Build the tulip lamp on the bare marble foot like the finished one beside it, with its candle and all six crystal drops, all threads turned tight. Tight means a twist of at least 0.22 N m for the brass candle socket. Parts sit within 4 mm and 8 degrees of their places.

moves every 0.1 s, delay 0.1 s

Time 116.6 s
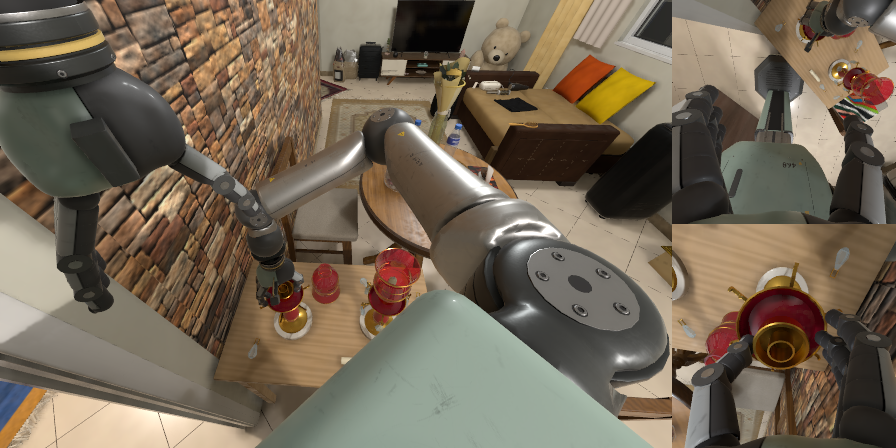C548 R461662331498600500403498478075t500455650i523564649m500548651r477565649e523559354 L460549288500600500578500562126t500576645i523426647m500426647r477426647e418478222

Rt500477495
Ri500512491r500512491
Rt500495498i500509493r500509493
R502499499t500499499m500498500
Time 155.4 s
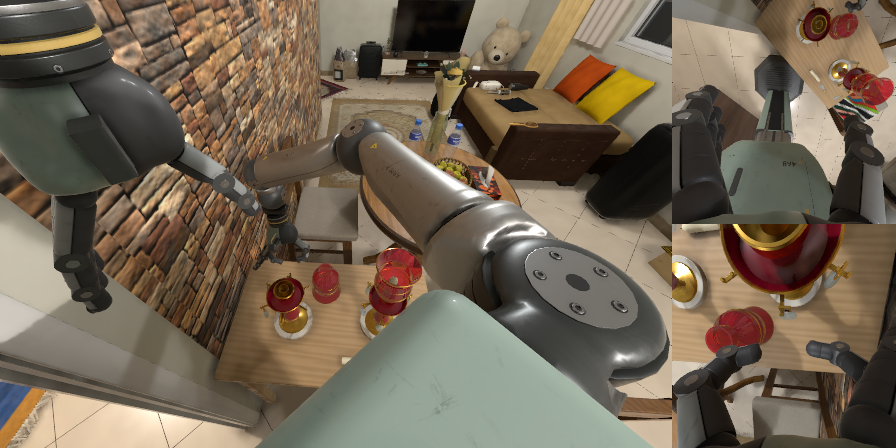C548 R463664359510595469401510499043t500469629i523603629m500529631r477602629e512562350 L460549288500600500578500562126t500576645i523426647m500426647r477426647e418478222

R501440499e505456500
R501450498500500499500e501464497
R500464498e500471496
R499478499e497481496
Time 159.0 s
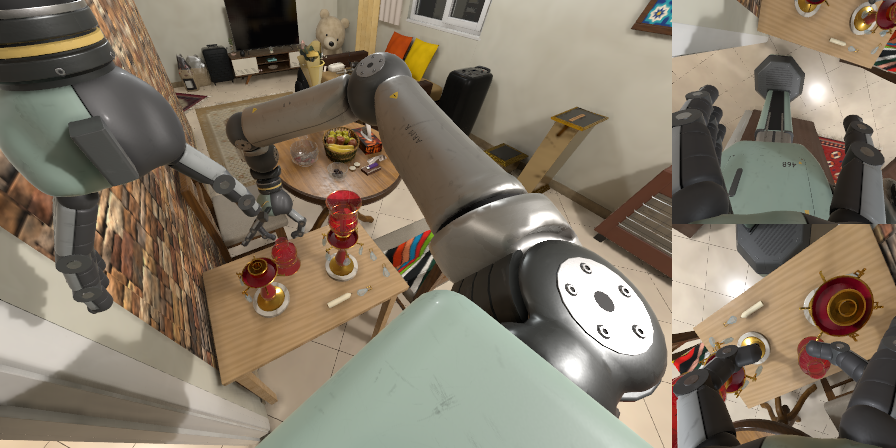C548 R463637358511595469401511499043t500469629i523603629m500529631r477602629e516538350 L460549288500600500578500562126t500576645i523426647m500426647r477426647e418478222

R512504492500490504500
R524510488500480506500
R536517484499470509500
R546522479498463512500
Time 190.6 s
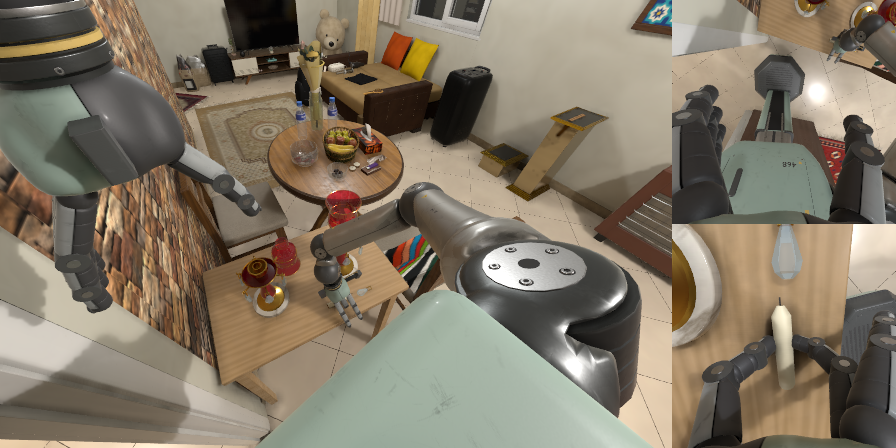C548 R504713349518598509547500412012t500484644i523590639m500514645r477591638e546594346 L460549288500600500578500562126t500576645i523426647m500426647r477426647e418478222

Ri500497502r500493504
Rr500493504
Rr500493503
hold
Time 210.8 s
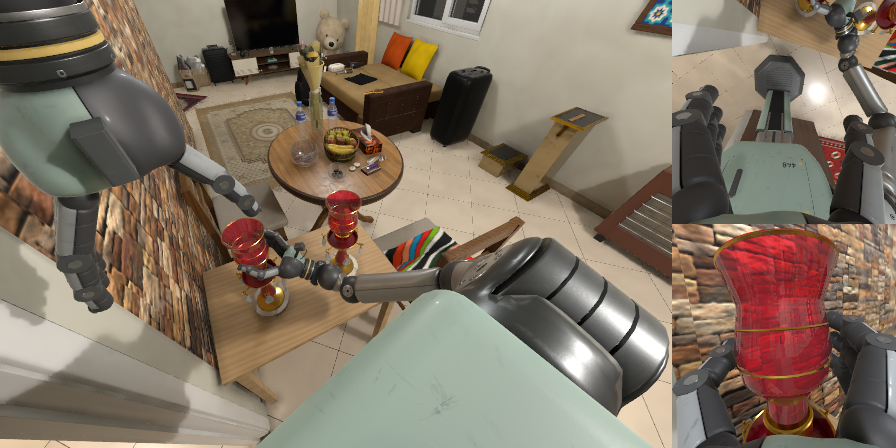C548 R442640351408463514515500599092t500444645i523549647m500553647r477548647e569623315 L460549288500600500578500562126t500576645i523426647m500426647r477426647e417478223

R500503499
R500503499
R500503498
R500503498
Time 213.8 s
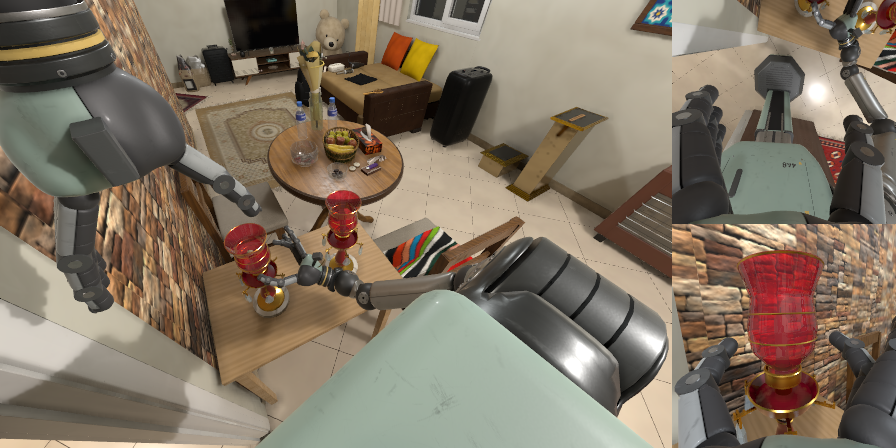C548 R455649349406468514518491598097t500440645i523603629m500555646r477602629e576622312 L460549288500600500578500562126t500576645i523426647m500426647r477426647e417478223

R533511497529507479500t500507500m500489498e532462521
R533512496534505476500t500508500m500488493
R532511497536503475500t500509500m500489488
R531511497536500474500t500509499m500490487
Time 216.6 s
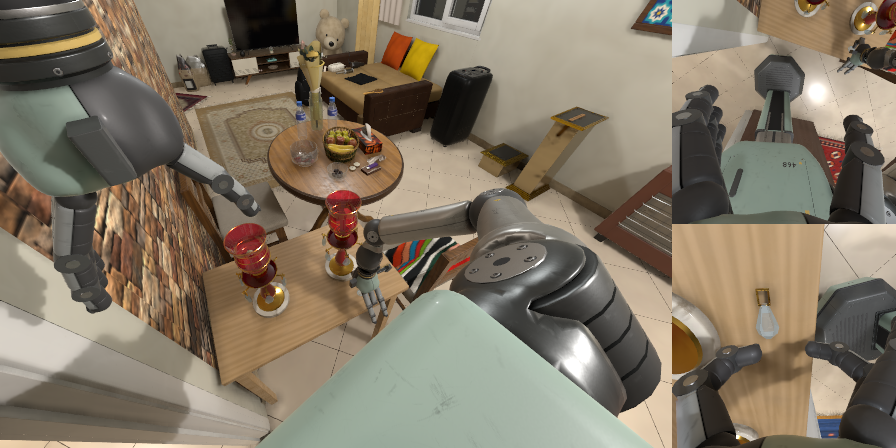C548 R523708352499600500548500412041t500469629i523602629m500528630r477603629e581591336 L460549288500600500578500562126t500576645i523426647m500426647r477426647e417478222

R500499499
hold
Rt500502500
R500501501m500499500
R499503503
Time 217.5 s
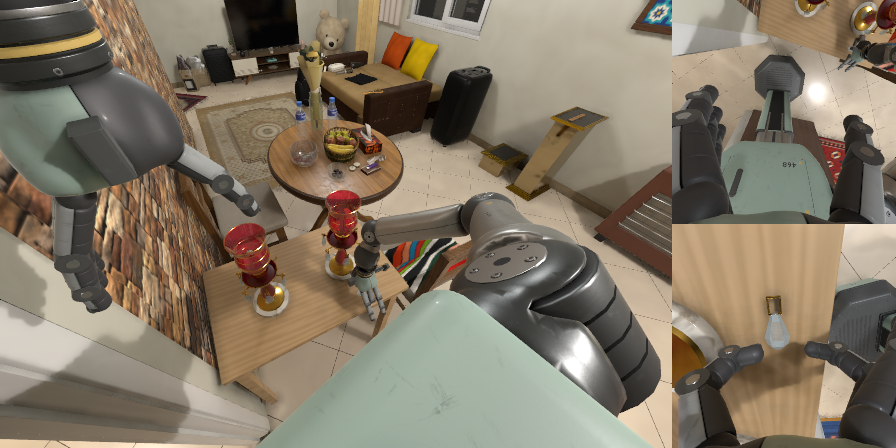C548 R522713356500600500546500411039t500471629i523602629m500527630r477603629e578594337 L460549288500600500578500562126t500576645i523426647m500426647r477426647e417478222

R500510501500501500500
R500506500
R500503499
hold
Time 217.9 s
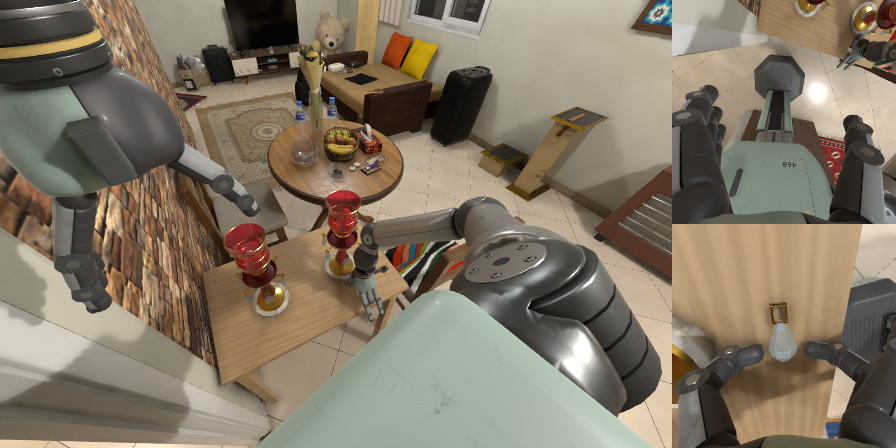C548 R522717357500600500545500411039t500471629i523602629m500527630r477603629e575597337 L460549288500600500578500562126t500576645i523426647m500426647r477426647e417478222

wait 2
Rt500503500m500497500
R500500499t500505500m500495500
hold
R500500498m500495500
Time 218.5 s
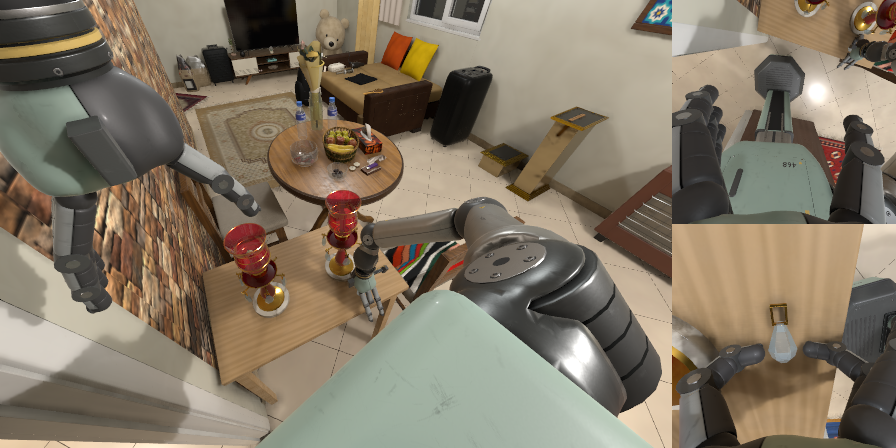C548 R522717357500600500545500411034t500473629i523602629m500525630r477603629e575597336 L460549288500600500578500562126t500576645i523426647m500426647r477426647e417478222

Rt500502500m500495500
Rt500502500m500495500
Rt500503500m500495500
Rt500499500m500499500
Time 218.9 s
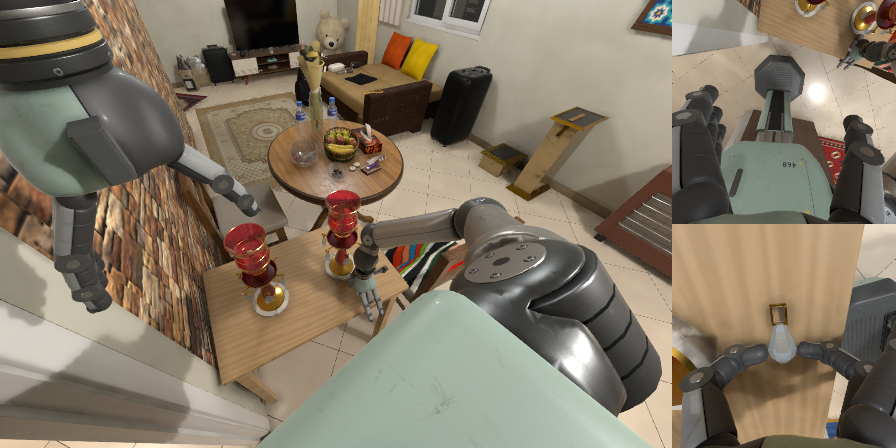C548 R522717357500600500545500411026t500476628i523602629m500519630r477603629e575597336 L460549288500600500578500562126t500576645i523426647m500426647r477426647e417478222

Rt500501499i500498502m500497498r500497502
Rt500502499i500495504m500496498r500494505
Rt500504499i500494505m500495498r500494505
Ri500494505r500494505
Ri500494505r500494505
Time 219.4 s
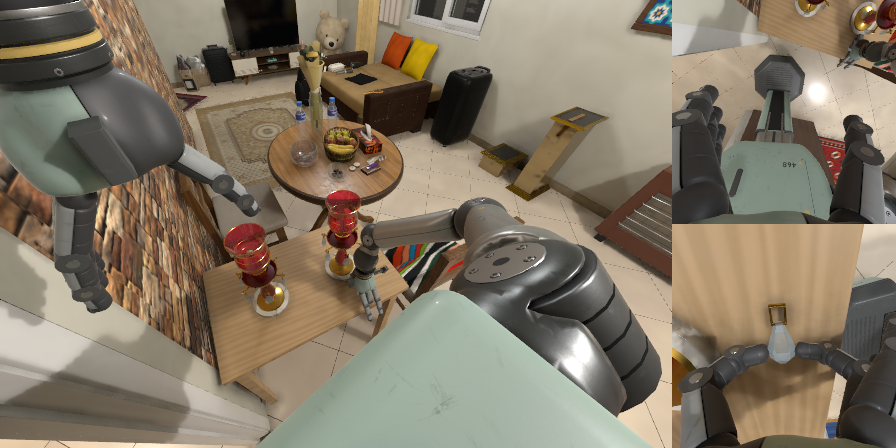C548 R522717357500600500545500411024t500476628i523597633m500518630r477597634e575597336 L460549288500600500578500562126t500576645i523426647m500426647r477426647e417478222

Ri500493505r500493505
R500499499i500493504r500493504
R500494499i500493504r500494504
R500489498501502500500i500493504r500494503
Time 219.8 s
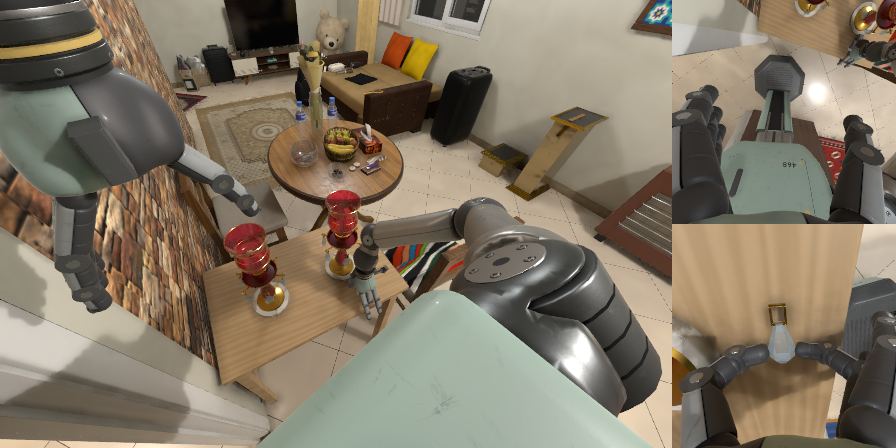C548 R522717357500600500545500411024t500477628i523589639m500518630r477589639e575597336 L460549288500600500578500562126t500576645i523426647m500426647r477426647e417478222

R501484496502508502500m500495499r500494503
R502480493503513503500t500503499i500496502r500496502
R501479492504518504500r500498501
R499479491504522504500t500504499m500495499
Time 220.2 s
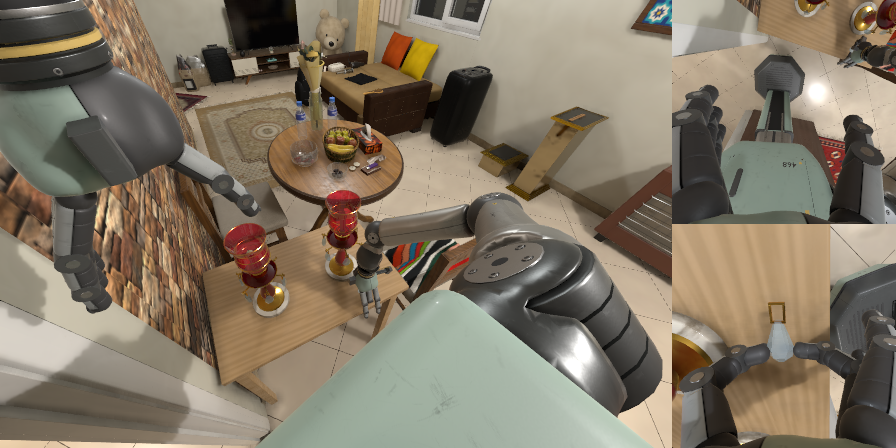C548 R522710355497600503532504405022t500477629i523583642m500517630r477583643e580593336 L460549288500600500578500562126t500576645i523426647m500426647r477426647e417478222

R498477491503526505500
R496475491503530506500
R493474492503532506500
R490471493502535505500
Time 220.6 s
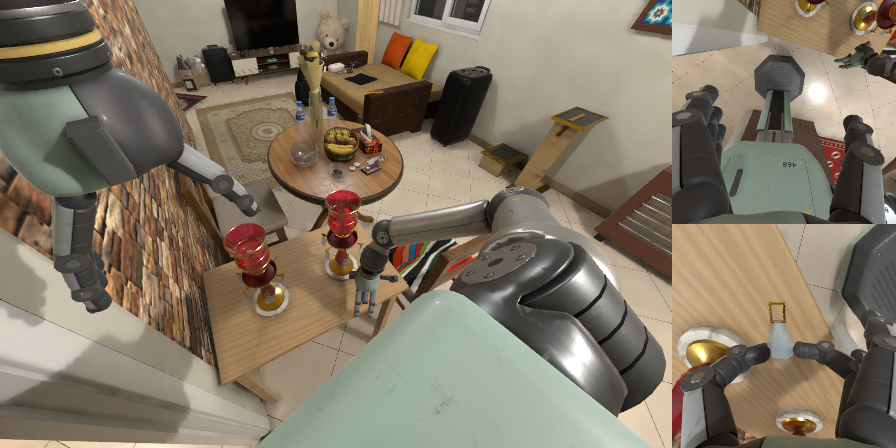C548 R521700352492599510491509401021t500477629i523582643m500516631r477582643e588588334 L460549288500600500578500562126t500576645i523426647m500426647r477426647e417478222

R486469496500536505500
R483469498499536504500
R481469500498535503500
R479470502497534502500
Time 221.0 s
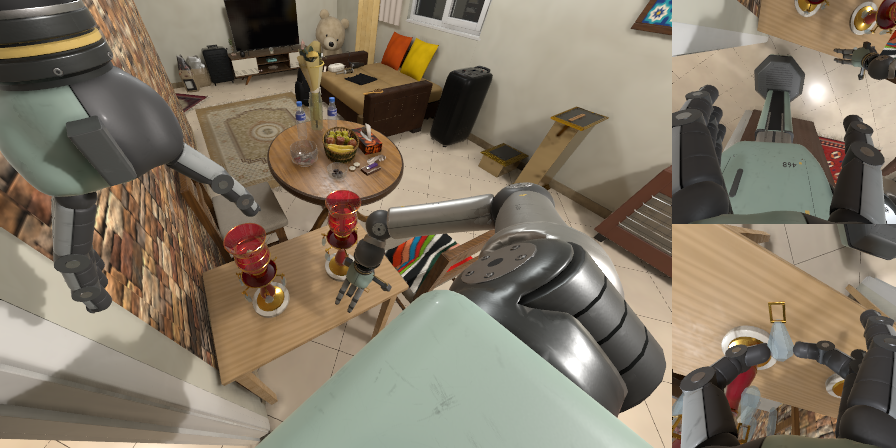C548 R514687350491599514441506420021t500477629i523582643m500517631r477582643e589586334 L460549288500600500578500562126t500576645i523426647m500426647r477426647e417478222

R478471504497532502500e476505512
R477472504497530501500e473498517
R479475504497527500500e471493519
R480477505498525500500e470490518
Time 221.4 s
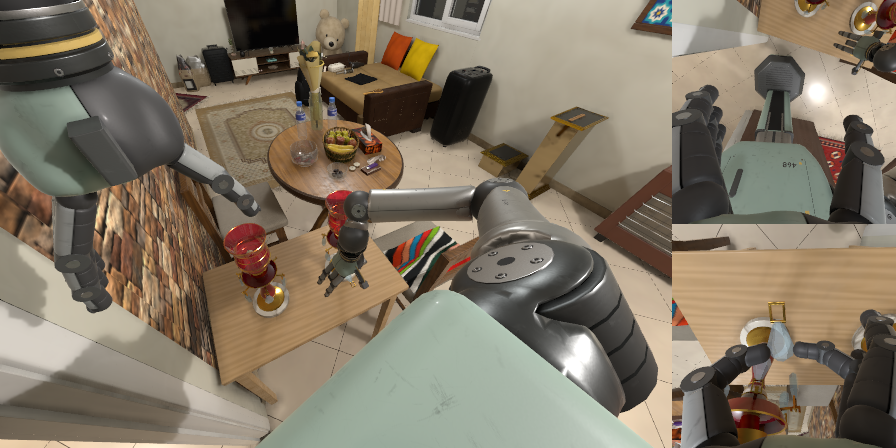C548 R505675352495599512411501454021t500477629i523582643m500517631r477582643e580587339 L460549288500600500578500562126t500576645i523426647m500426647r477426647e417478222

R480480506498524499500e470489517
R479481507497522499500e468488516
R477483507496521498500e466483517
R476484509496520497500e463478517
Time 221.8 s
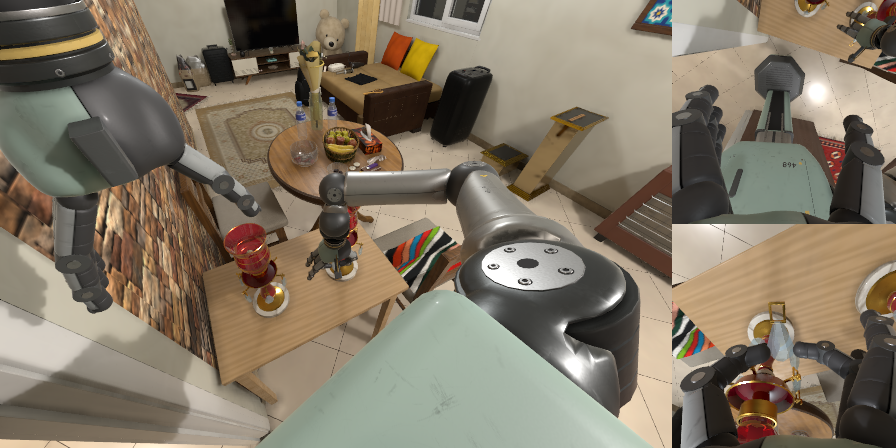C548 R497667355500600508401501487021t500477629i523582643m500516631r477582643e568582347 L460549288500600500578500562126t500576645i523426647m500426647r477426647e417478222

R474485511495520497500
R471486513494520497500
R470489516491517498500e458479509
R472493517488514500500e461482506
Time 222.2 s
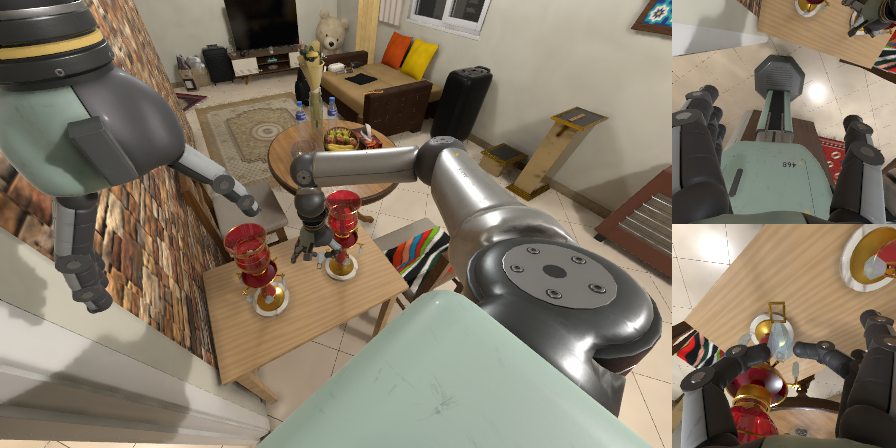C548 R485661361505600498402506517021t500477629i523582643m500516631r477582643e551572353 L460549288500600500578500562126t500576645i523426647m500426647r477426647e418478222

R474496518486511502500e466486502
R477500518485508504500e465491500
R479503516485507505500e463495498
R481505513486506505500e461500495
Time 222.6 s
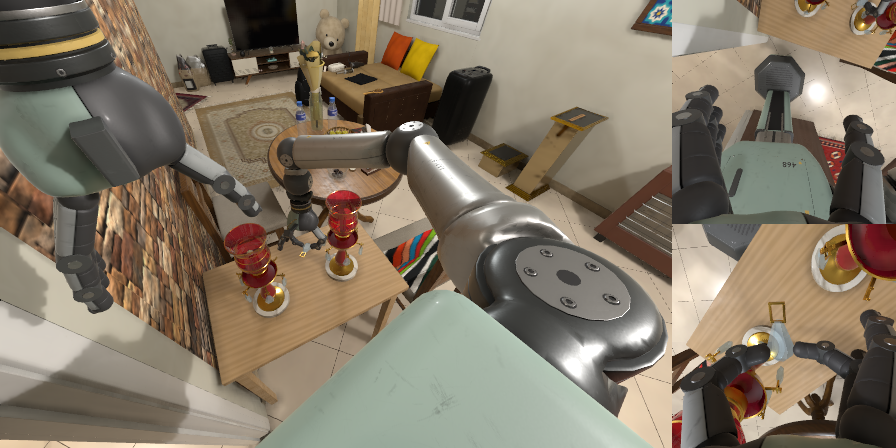C548 R474661369500597477405507530021t500477629i523582643m500517631r477582643e536566355 L460549288500600500578500562126t500576645i523426647m500426647r477426647e418478222

R481506511488506505500e457505493
R482508508489506504500e453507487
R483510504491507503500e450512484
R482509503493507503500e451518478
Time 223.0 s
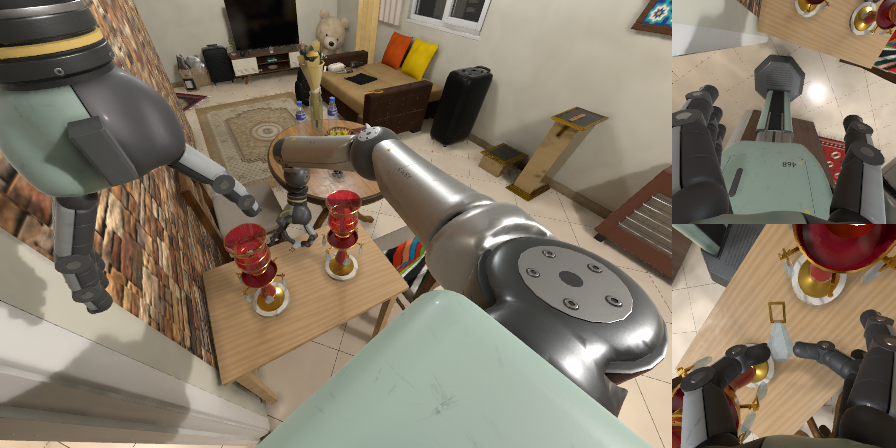C548 R466664374491591460407507536021t500477629i523582643m500517631r477582643e519567351 L460549288500600500578500562126t500576645i523426647m500426647r477426647e418478222

R482510501494507502500e457518478
R482509500496506501500
R486508498497505500500
R488508496497505500500
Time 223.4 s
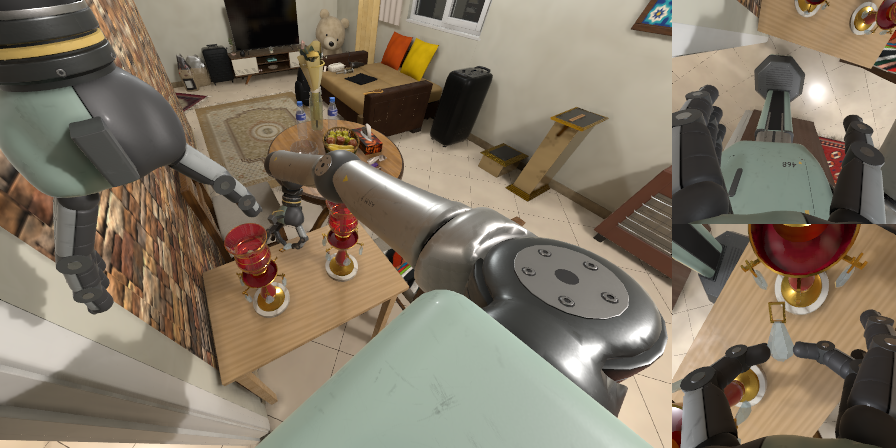C548 R459668376486587453410509544021t500478629i523582643m500517631r477582643e502574343 L460549288500600500578500562126t500576645i523426647m500426647r477426647e418478222

R491506496
R495503496499502499500
R498501497
hold
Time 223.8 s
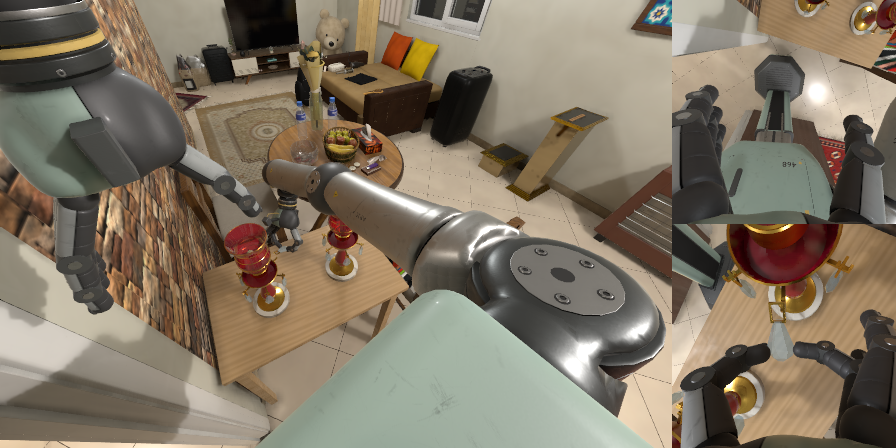C548 R455671375485586451412512547021t500478629i523582643m500517631r477582643e498578340 L460549288500600500578500562126t500576645i523426647m500426647r477426647e418478222

hold
hold
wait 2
R502498497
hold
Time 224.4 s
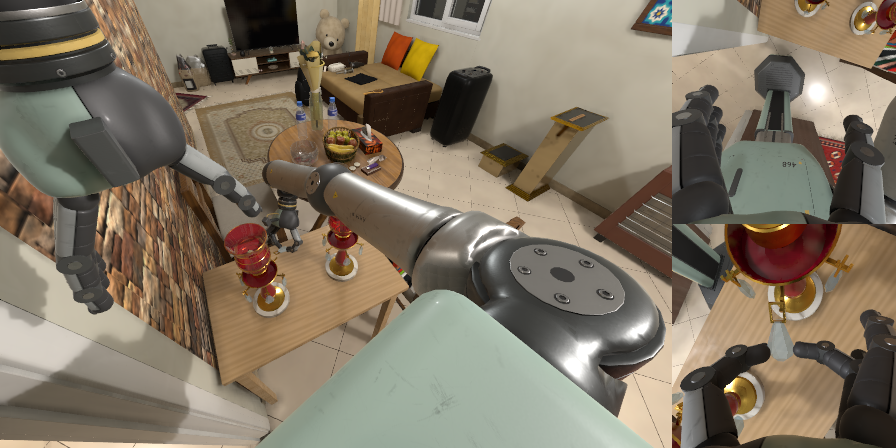C548 R455671375485586451412512547021t500478629i523582643m500517631r477582643e497578339 L460549288500600500578500562126t500576645i523426647m500426647r477426647e418478222

hold
hold
R500501497
R499504496501499501500
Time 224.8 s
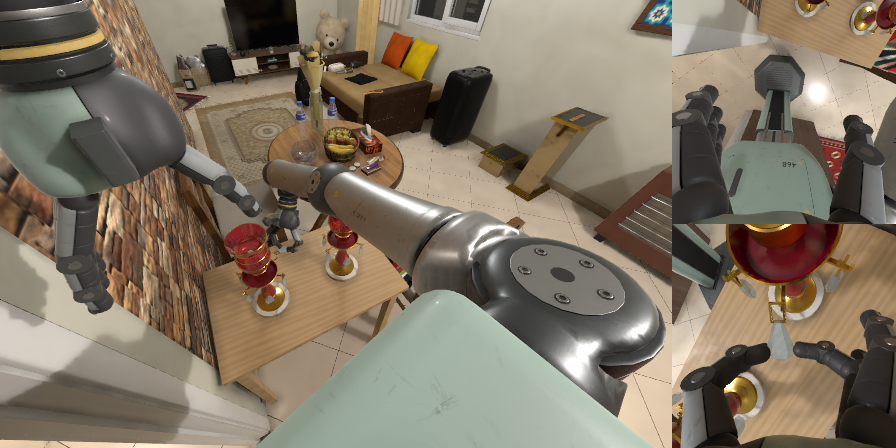C548 R455671375485586451412512547021t500478629i523582643m500517631r477582643e498578340 L460549288500600500578500562126t500576645i523426647m500426647r477426647e418478222

R498508496
R498510496500499501500
R499511496
R500510496
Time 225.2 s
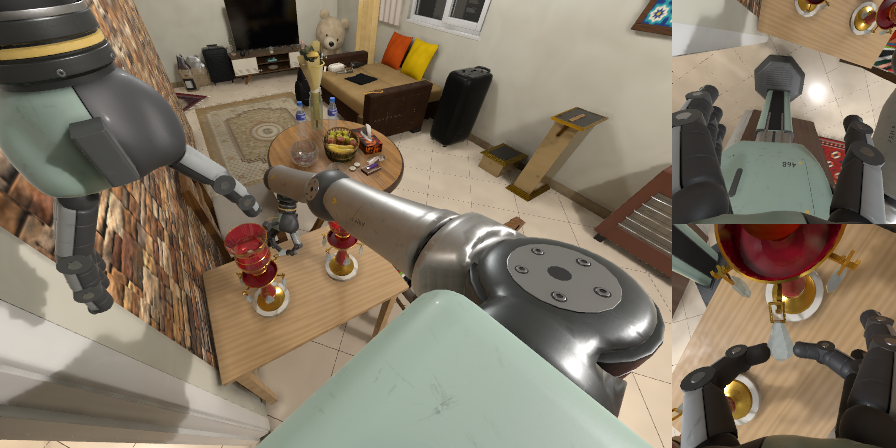C548 R454675374485586451412511545021t500478629i523582643m500517631r477582643e497581338 L460549288500600500578500562126t500576645i523426647m500426647r477426647e418478222

R500508496e501506499
R500505497e502502501
R500502497
hold
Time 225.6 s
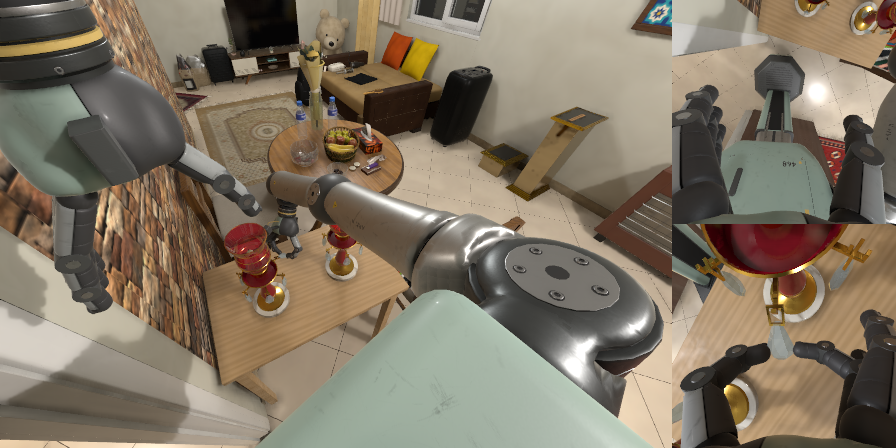C548 R454679374485586451411511545021t500478629i523582643m500516631r477582643e498583338 L460549288500600500578500562126t500576645i523426647m500426647r477426647e418478222

hold
Rm500496498
Rt500502499i500501500m500498499r500501500
Rt500501500m500499500
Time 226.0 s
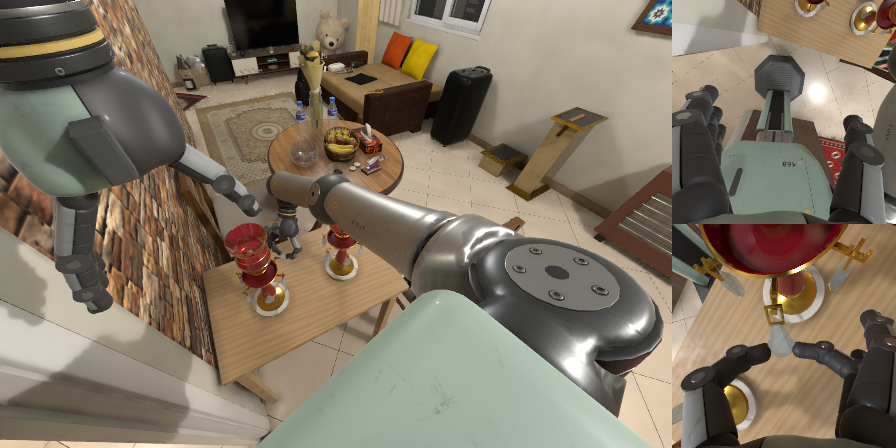C548 R454679373485586451412510545020t500478629i523582643m500516631r477582643e498583338 L460549288500600500578500562126t500576645i523426647m500426647r477426647e418478222

Rt500499500i500499500m500501500r500499500
R501498498i500499500r500499500
Rt500498500m500502500
Rt500498500m500502500
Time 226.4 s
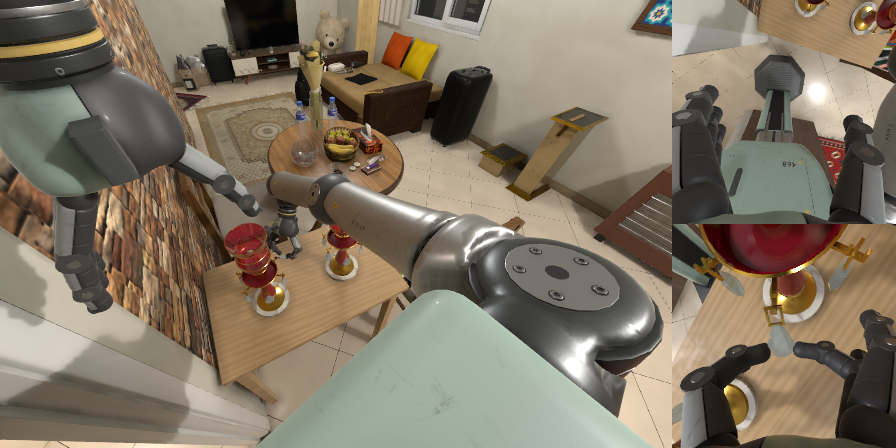C548 R454679374485586451412510545022t500477629i523582643m500517631r477582643e498583338 L460549288500600500578500562126t500576645i523426647m500426647r477426647e418478222

Rt500496500i500503499m500505500r500503499
Rt500494500i500510494m500508500r500510494
Rt500492500i500512492m500510500r500513492
Rt500494500i500512492r500513491
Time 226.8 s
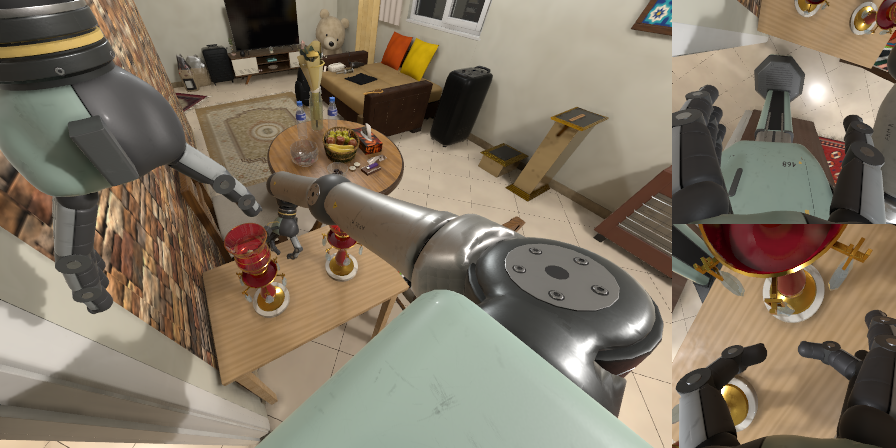C548 R454679374485586451412510545032t500473629i523588639m500523631r477588640e498583338 L460549288500600500578500562126t500576645i523426647m500426647r477426647e418478222

Rt500497500i500509494r500510493
Ri500506496r500507494
Ri500505496
hold
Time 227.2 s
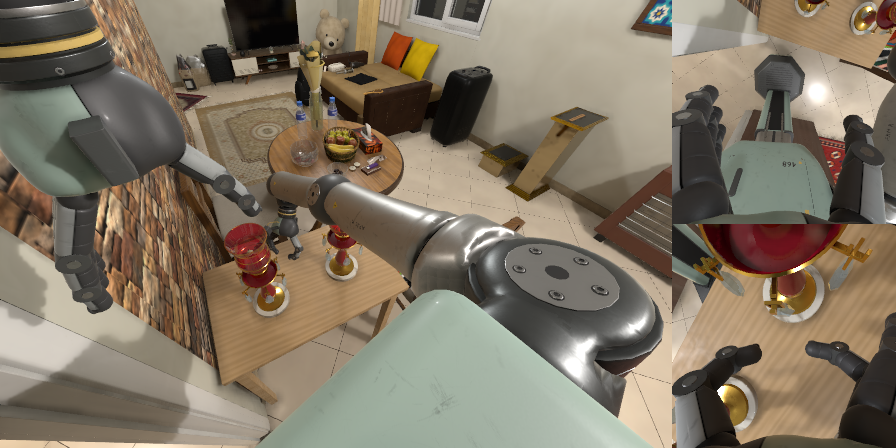C548 R454679374485586451412510545042t500469629i523600632m500529631r477600631e498583338 L460549288500600500578500562126t500576645i523426647m500426647r477426647e418478222

hold
Rr500502498
Ri500501499
Rr500502498
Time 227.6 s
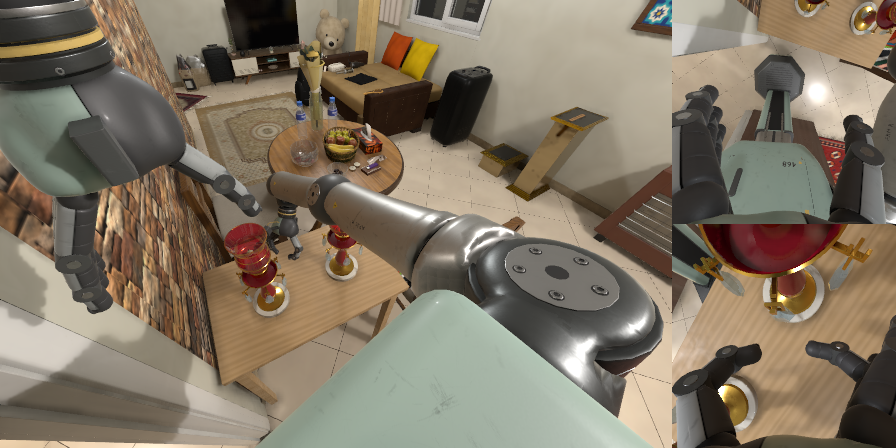C548 R454679374485586451412510545042t500469629i523602630m500529631r477597634e498583338 L460549288500600500578500562126t500576645i523426647m500426647r477426647e418478222

R501498498
R502495500
R503490502
R504480506499501501500
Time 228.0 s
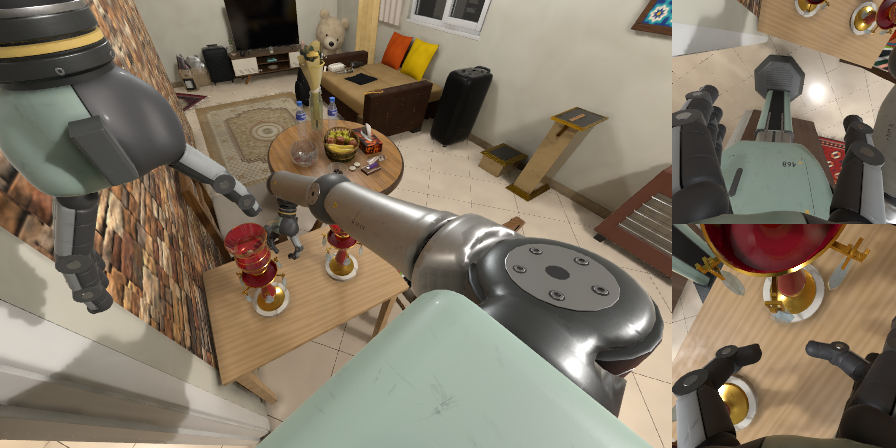C548 R454678374485586451412510545042t500469629i523603629m500529631r477595635e498583338 L460549288500600500578500562126t500576645i523426647m500426647r477426647e418478222

R505472508497501501500
R506463508497501500500
R506456505
R506451503r500505496
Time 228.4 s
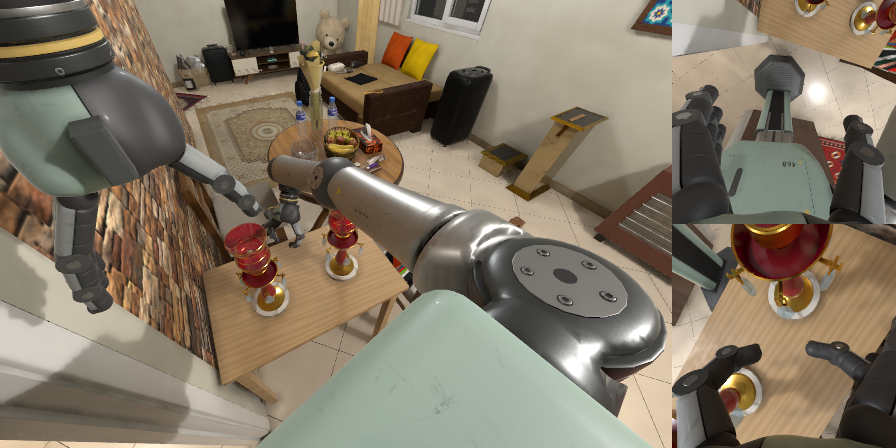C548 R456665378484584448412511546042t500469629i523603629m500529631r477595635e500576341 L460549288500600500578500562126t500576645i523426647m500426647r477426647e418478222

R505451500500499500500
R504456497501499499500
R503460496502499499500r500504496
R503467497502499499500r500503497
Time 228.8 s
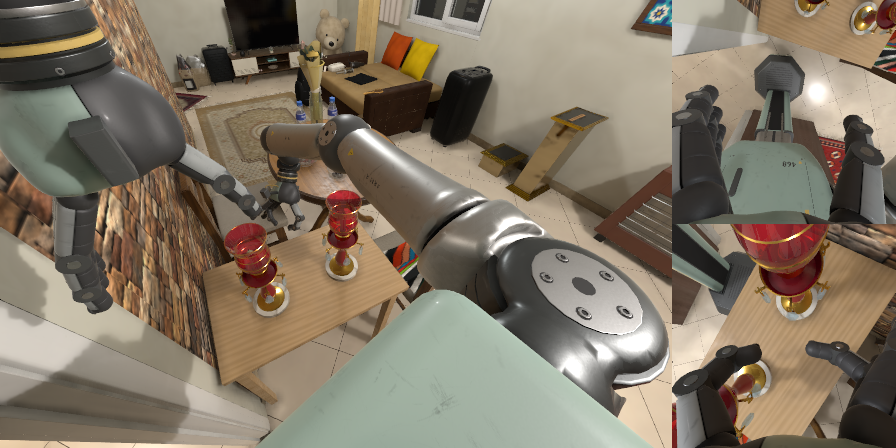C548 R457646379484585449412511546042t500469629i523603629m500529631r477600632e504559347 L460549288500600500578500562126t500576645i523426647m500426647r477426647e418478222

R503475497501499500500r500503497
R501484496501499500500
R501490497
R501495497
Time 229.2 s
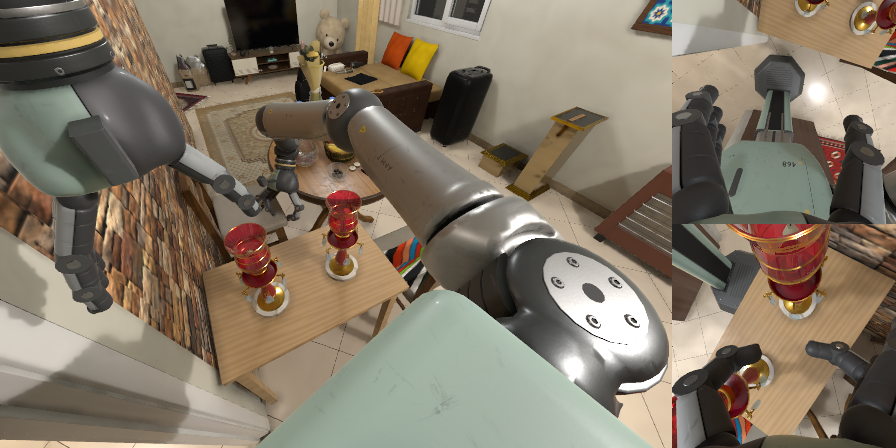C548 R458637379484586451411510545042t500469629i523603629m500529631r477599632e508549348 L460549288500600500578500562126t500576645i523426647m500426647r477426647e418478222

hold
hold
hold
hold
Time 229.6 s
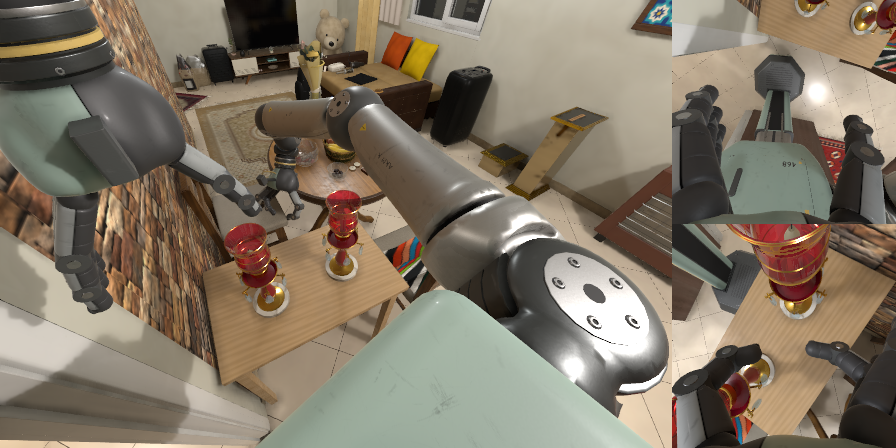C548 R458636379485586451411510545042t500469629i523603629m500529631r477599632e508549348 L460549288500600500578500562126t500576645i523426647m500426647r477426647e418478222

hold
R500499497
hold
hold
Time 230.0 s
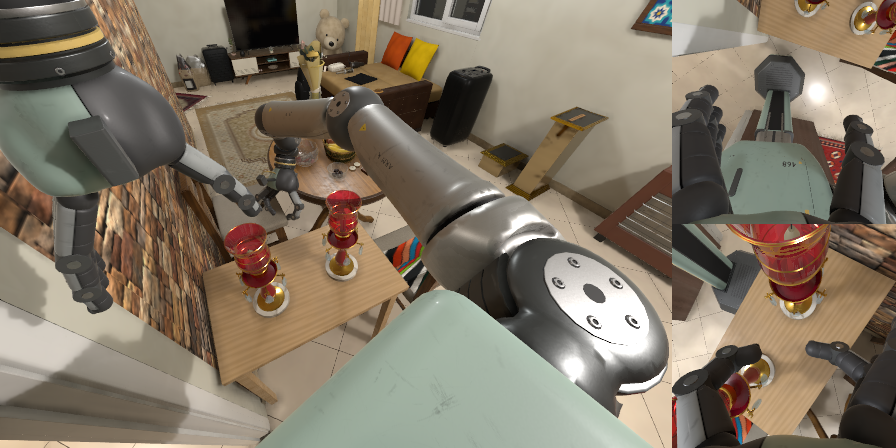C548 R458636379485586451411510545042t500469629i523603629m500529631r477599632e508549348 L460549288500600500578500562126t500576645i523426647m500426647r477426647e418478222

hold
hold
hold
hold
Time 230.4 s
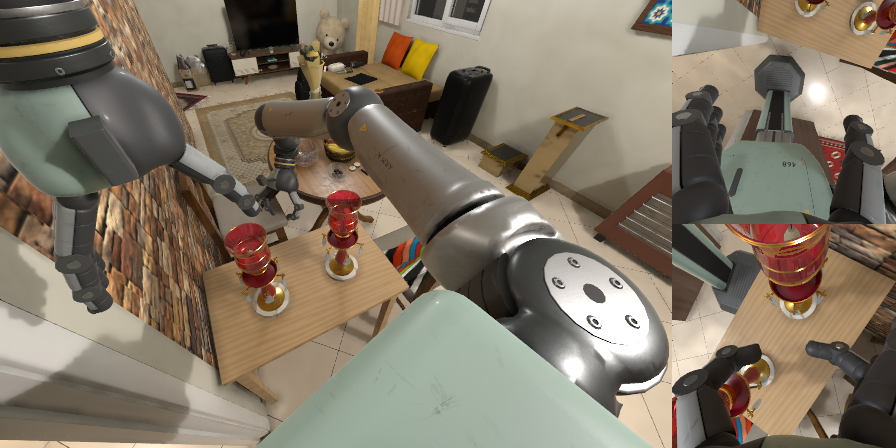C548 R458636379485586451411510545042t500469629i523603629m500529631r477599632e508549348 L460549288500600500578500562126t500576645i523426647m500426647r477426647e418478222

hold
hold
hold
hold
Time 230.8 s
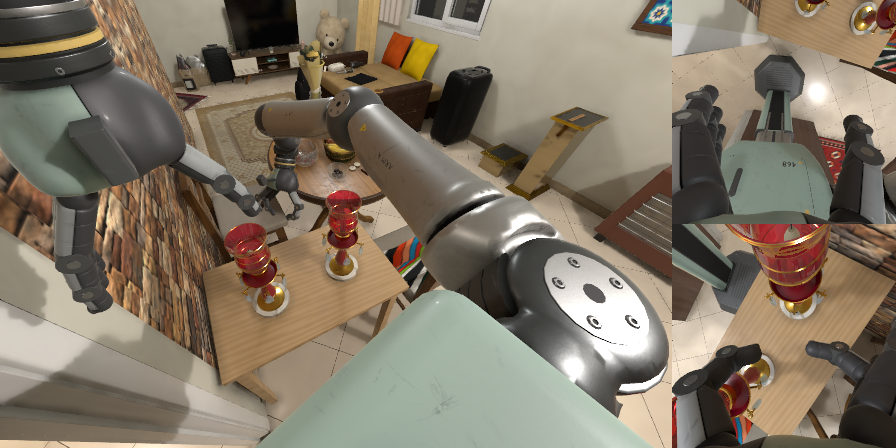C548 R458636379485586451411510545042t500469629i523603629m500529631r477599632e508549348 L460549288500600500578500562126t500576645i523426647m500426647r477426647e418478222

hold
hold
hold
hold
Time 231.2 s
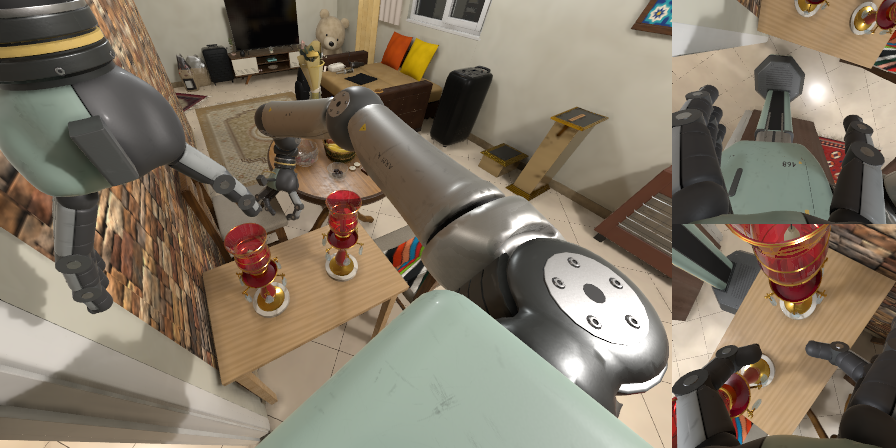C548 R458636379485586451411510545042t500469629i523603629m500529631r477599632e508549348 L460549288500600500578500562126t500576645i523426647m500426647r477426647e418478222

hold
hold
hold
hold
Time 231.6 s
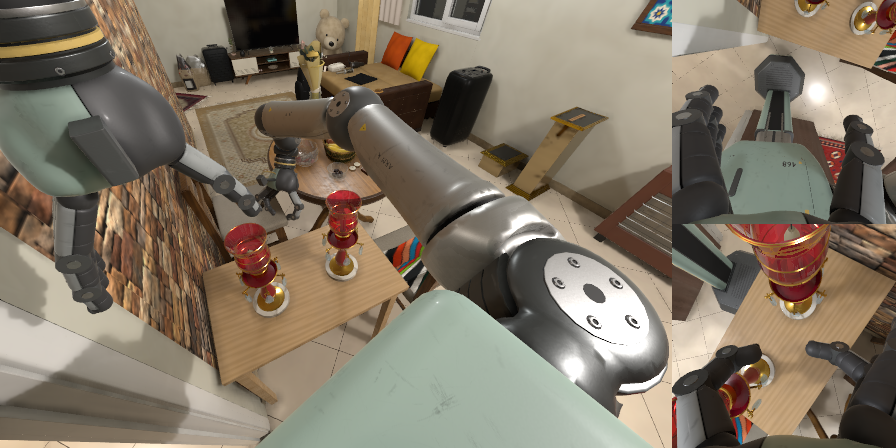C548 R458636379485586451411510545042t500469629i523603629m500529631r477599632e508549348 L460549288500600500578500562126t500576645i523426647m500426647r477426647e418478222

hold
hold
hold
hold
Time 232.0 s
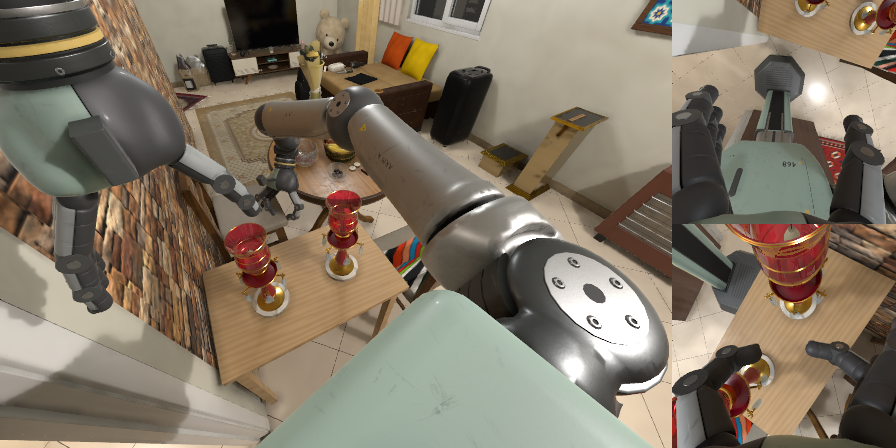C548 R458636379485586451411510545042t500469629i523603629m500529631r477599632e508549348 L460549288500600500578500562126t500576645i523426647m500426647r477426647e418478222

hold
hold
hold
hold
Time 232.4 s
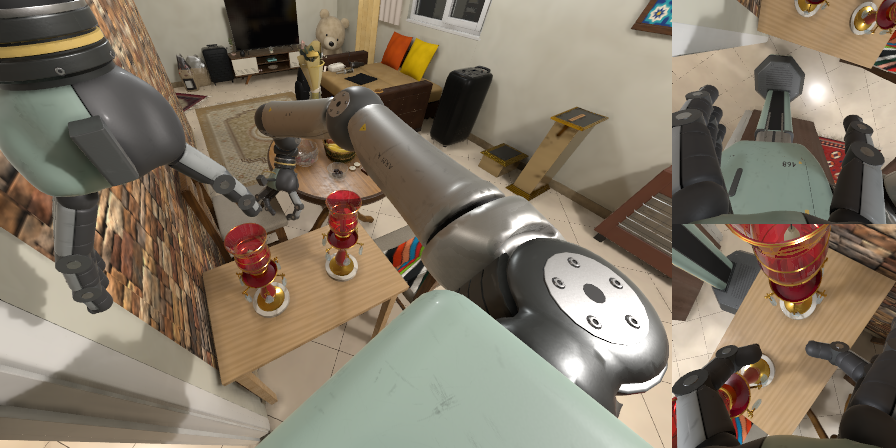C548 R458636379485586451411510545042t500469629i523603629m500529631r477599632e508549348 L460549288500600500578500562126t500576645i523426647m500426647r477426647e418478222

hold
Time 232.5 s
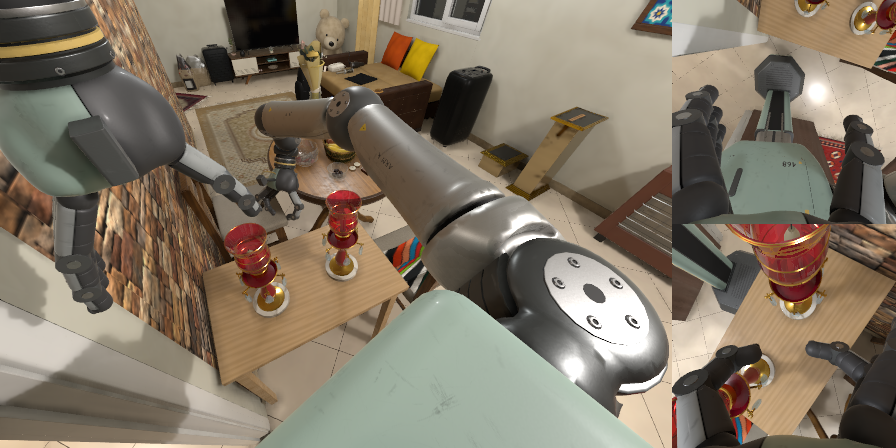C548 R458636379485586451411510545042t500469629i523603629m500529631r477599632e508549348 L460549288500600500578500562126t500576645i523426647m500426647r477426647e418478222

hold
hold
hold
hold
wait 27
done
